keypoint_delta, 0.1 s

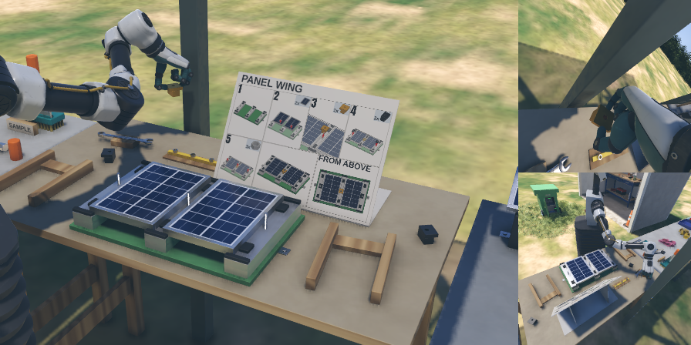R -228 653 1730, -1 100 -1, 87 1 49, 22, tips 17 21 107, 17 71 108, 6 45 63, -10 43 56, -22 41 51. Base. Camera 811, 1 47 88, 100 -2 0

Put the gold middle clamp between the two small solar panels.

R502501501512500507486499492t501508498i501492498m500500500r500500500l501499501 B502505494
